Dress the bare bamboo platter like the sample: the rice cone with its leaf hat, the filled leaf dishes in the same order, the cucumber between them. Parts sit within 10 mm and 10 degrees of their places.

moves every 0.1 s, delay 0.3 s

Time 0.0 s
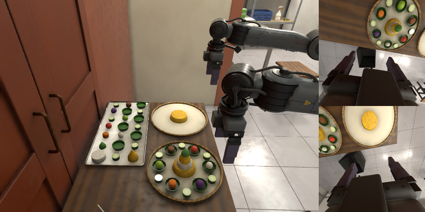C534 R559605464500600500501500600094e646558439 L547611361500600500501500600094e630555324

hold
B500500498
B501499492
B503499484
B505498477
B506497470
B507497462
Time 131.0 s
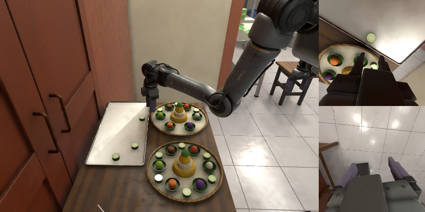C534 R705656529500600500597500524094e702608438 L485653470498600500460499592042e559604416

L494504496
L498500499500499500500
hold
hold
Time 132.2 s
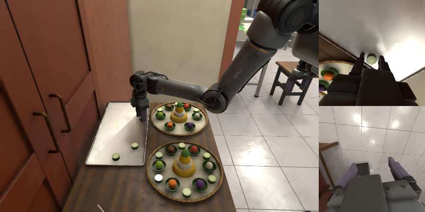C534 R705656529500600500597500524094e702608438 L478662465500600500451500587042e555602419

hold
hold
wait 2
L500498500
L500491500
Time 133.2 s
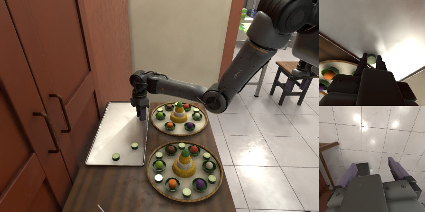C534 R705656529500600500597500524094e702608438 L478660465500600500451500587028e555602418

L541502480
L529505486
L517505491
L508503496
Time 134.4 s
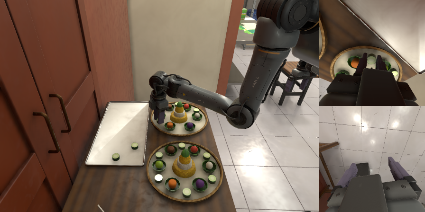C534 R705656529500600500597500524094e702608438 L500659454500600500451500587028e575608404

hold
hold
L500499499
L498492498
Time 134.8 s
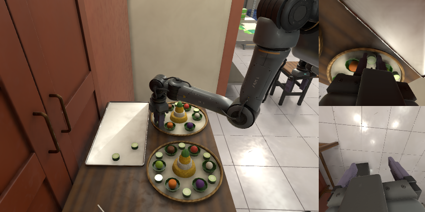C534 R705656529500600500597500524094e702608438 L500661454500600500451500587031e576608404

L495486494
L485486482
L475490469500499500509
L469493463500492500500
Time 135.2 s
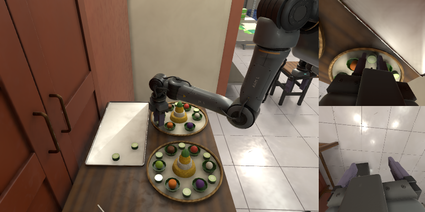C534 R705656529500600500597500524094e702608438 L500659453500600500451500587033e576608404

L468496461500485500500
L468497460500483500500
L467498459500482500500
L467500459499482500500
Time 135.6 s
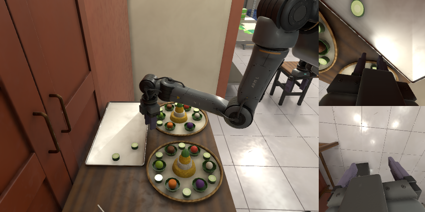C534 R705656529500600500597500524094e702608438 L489655439500600500444500583041e572608404

L467501459499482500500
L467502460500482500500
L468503460500482501500
L471504464499482501500
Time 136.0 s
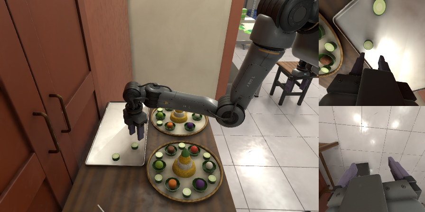C534 R705656529500600500597500524094e702608438 L474655421500600500423500564042e563606403

L476504470499482500500
L483503478500483500500
L489502486500484501500
L495501494499490501500
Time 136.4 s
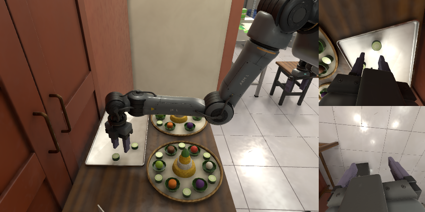C534 R705656529500600500597500524094e702608438 L460656403501600500407500537042e549602402

L499500499
L500500500500499500500
hold
L500501500
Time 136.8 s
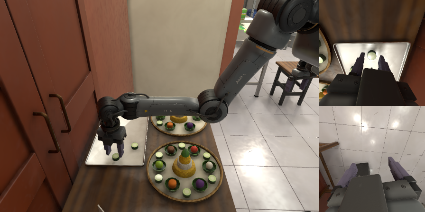C534 R705656529500600500597500524094e702608438 L456657399500600500403500522042e546600401

L500507500
L500512500
L500511500
L500508500
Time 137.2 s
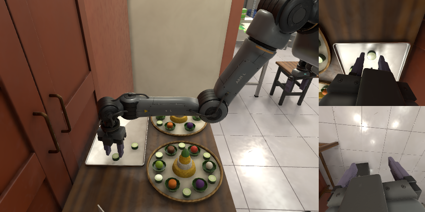C534 R705656529500600500597500524094e702608438 L456657399500600500402500521042e546600401

L500504500
L500502500
L500501500500500500484
hold
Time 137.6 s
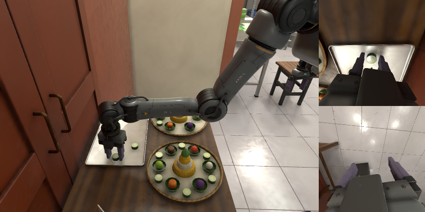C534 R705656529500600500597500524094e702608438 L456662399500600500402500522042e546600403

hold
hold
hold
hold
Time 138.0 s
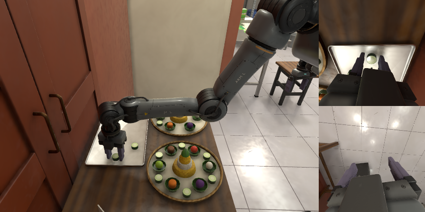C534 R705656529500600500597500524094e702608438 L456662399500600500402500522029e545600403

L500498500
L500491500
L504485502
L516483509
L531486518
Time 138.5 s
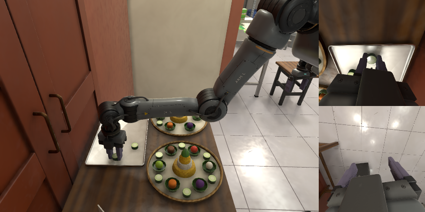C534 R705656529500600500597500524094e702608438 L456660399500600500402500522028e546600402

L541492524
L545495526e541513494
L545497526
L546498526
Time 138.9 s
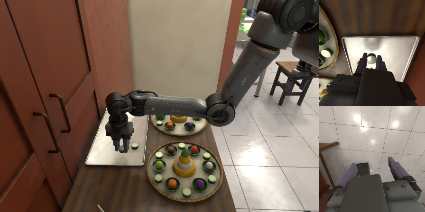C534 R705656529500600500597500524094e702608438 L466654404499600500402499522028e553603400

L546499527
L546500527
L545501526
L545502526
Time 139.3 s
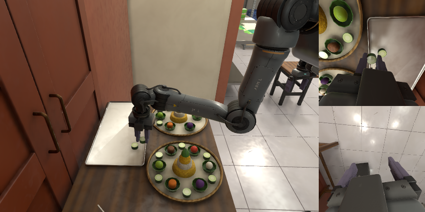C534 R705656529500600500597500524094e702609438 L486653416499600500402499522028e570608397

L545503526
L544504526
L540504524
L534504520
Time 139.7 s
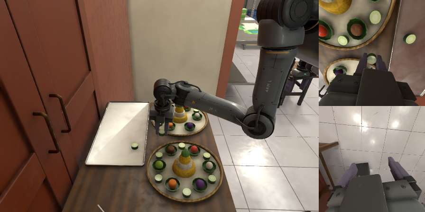C534 R705656529500600500597500524094e702609438 L506653428499600500402499522028e584608390

L524504514
L515504508
L506502504
L501501501
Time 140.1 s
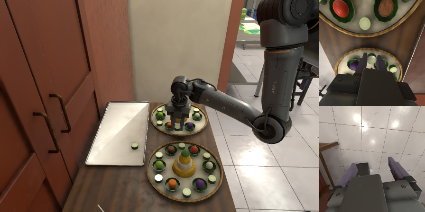C534 R705656529500600500597500524094e702609438 L524655438499600500402500522028e591606381

hold
hold
L500506500
L500512500
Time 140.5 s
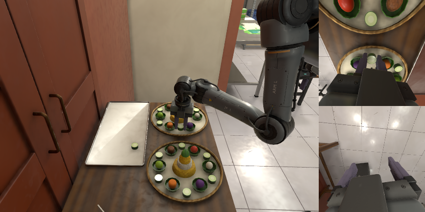C534 R705656529500600500597500524094e702609438 L525656439500600500402500522028e592606381

L500512500
L500508500500500500505
L500504500
hold
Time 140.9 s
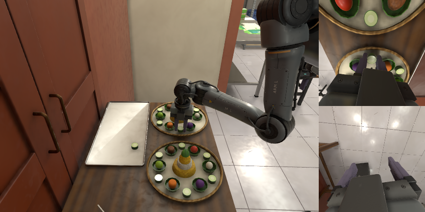C534 R705656529500600500597500524094e702609438 L525659439500600500402500522028e593606383

hold
L500499500
L499494500
L497488499
L487485494
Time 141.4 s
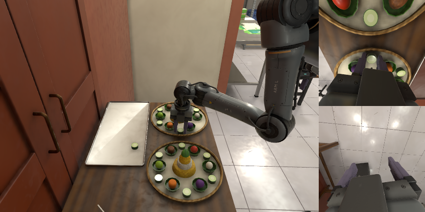C534 R705656529500600500597500524094e702609438 L525661439500600500402500522033e594606384

L475485489500499500509
L465489486500494500500
L460494483500487500500
L458496482500484500500
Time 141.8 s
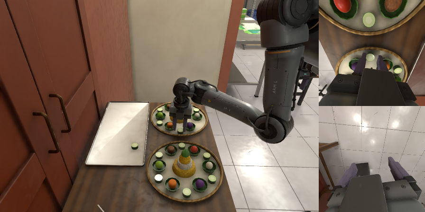C534 R705656529500600500597500524094e702609438 L523657438500600500402500522033e592606383

L458498482500484500500
L458499482500485500500
L459501482499485500500
L459503482499484501500
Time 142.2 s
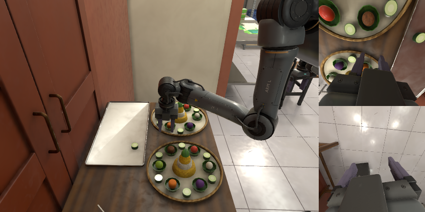C534 R705656529500600500597500524094e702609438 L506653431500600501400500505042e583608389

L460504482500484501500
L465504485500485500500
L472505488500485500500
L481505492499484501500
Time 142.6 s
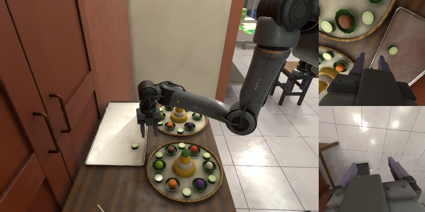C534 R705656529500600500597500524094e702609438 L487654423500600500402500481042e570608395

L489505495499485501500
L496504498500491500500
L499501499
hold
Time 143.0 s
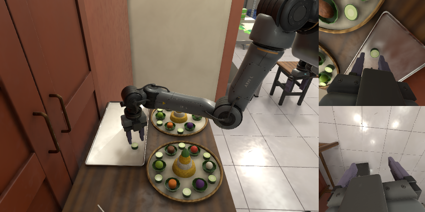C534 R705656529500600500597500524094e702609438 L474656417500600500410500455042e559605400

hold
L500506500
L499512499
L500512499
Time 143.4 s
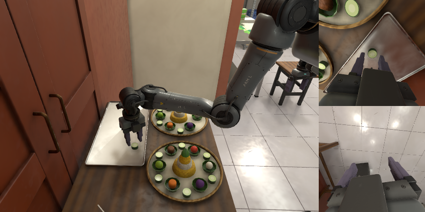C534 R705656529500600500597500524094e702609438 L474657416500600500413501451042e559605401

L500509500
L500505500
hold
hold
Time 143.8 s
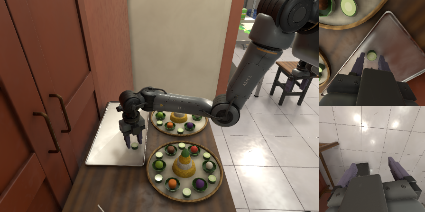C534 R705656529500600500597500524094e702609438 L473660416500600500413501451042e559605403

L500500500500500501484
hold
hold
hold
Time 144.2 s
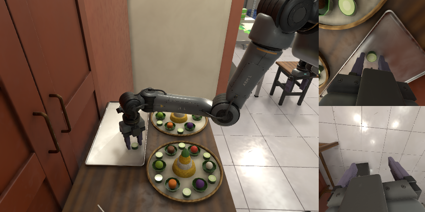C534 R705656529500600500597500524094e702609438 L473662416500600500413500451042e559605404

hold
hold
L500496500
L501488500
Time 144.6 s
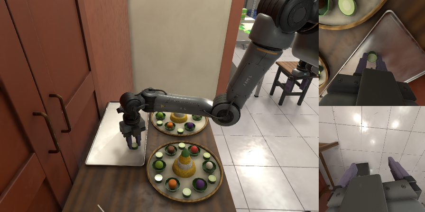C534 R705656529500600500597500524094e702609438 L473662416500600500413500451029e559606404

L508483504
L522482511
L536486518e523505480
L543490521e527504480
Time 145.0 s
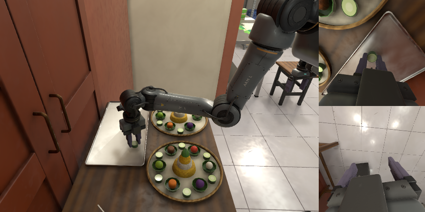C534 R705656529500600500597500524094e702609438 L475657417499600500413499451028e560606401

L545493523500500499500e525502479
L544494523e521500479
L544494523e519499479
L545495523
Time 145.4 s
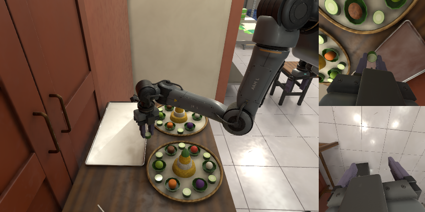C534 R705656529500600500597500524094e702608438 L492652426499600500413499451028e571607391

L546496523
L545497523
L545498523
L545500523
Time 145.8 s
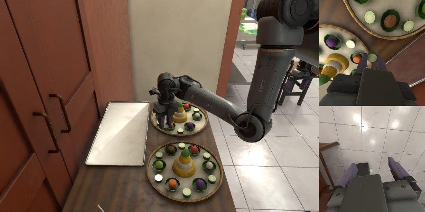C534 R705656529500600500597500524094e702608438 L512650436500600500413500451028e578606381

L544502523
L544503523
L540506521
L534510517
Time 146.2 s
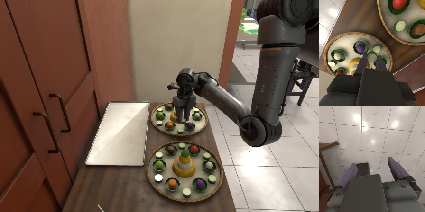C534 R705656529500600500597500524094e702608438 L530649445500600500413500451028e578605375

L525512513
L514513508
L506510504
hold
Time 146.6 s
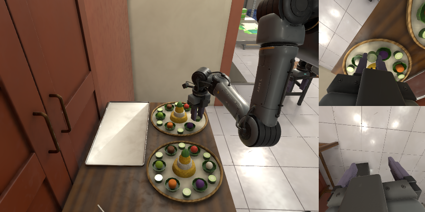C534 R705656529500600500597500524094e702608438 L547653453500600500413500451028e576604373

hold
hold
hold
L500507499
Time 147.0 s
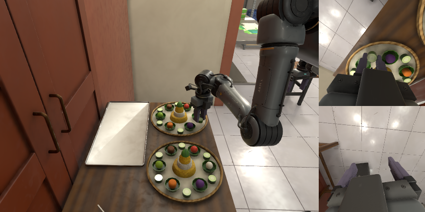C534 R705656529500600500597500524094e702608438 L549656455500600500413500451028e578604374

L499512499
L500512500
L500509500500500500505
hold
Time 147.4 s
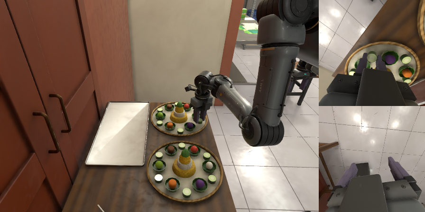C534 R705656529500600500597500524094e702608438 L549659454500600500413500451028e581605375

hold
hold
hold
L500494500
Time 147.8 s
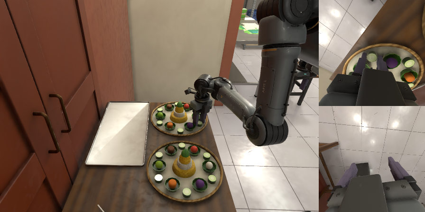C534 R705656529500600500597500524094e702608438 L549661454500600500413500451033e583605376

L500487500
L504478497
L511471493500501500540
L520470488500505500540
L528472484500510500540
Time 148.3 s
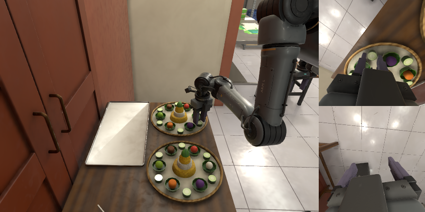C534 R705656529500600500597500524094e702608438 L549658455500600500413500451033e580605375

L532475482500514500540
L531477482500516499540
L527481485499517499538
L523486488499517500500
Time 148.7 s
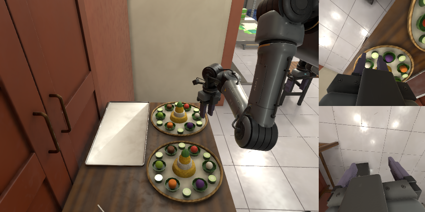C534 R705656529500600500597500524094e702608438 L559644449499600500408499461049e566597362

L516491492500515500500
L510494494500512499500
L505497497500507499500
L502499500
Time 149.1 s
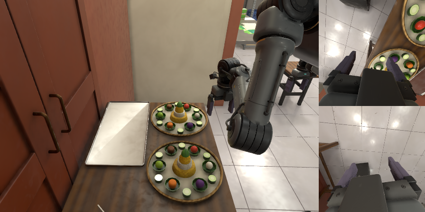C534 R705656529500600500597500524094e702608438 L570637443499600500402499482094e560593357

hold
hold
hold
hold
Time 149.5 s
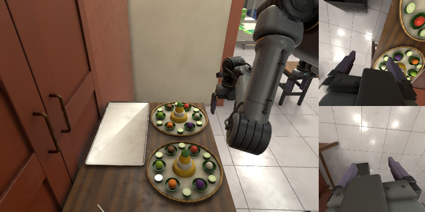C534 R705656529500600500597500524094e702608438 L572635441500600500400500494094e559591356

hold
hold
hold
hold
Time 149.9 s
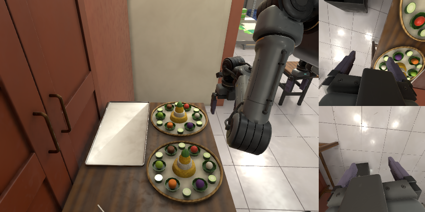C534 R705656529500600500597500524094e702608438 L573635441500600500400500494094e559591356

hold
hold
hold
hold
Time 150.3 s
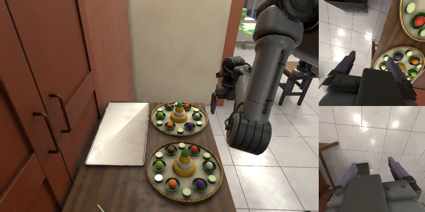C534 R705656529500600500597500524094e702608438 L572635441500600500400500494094e559591356

done
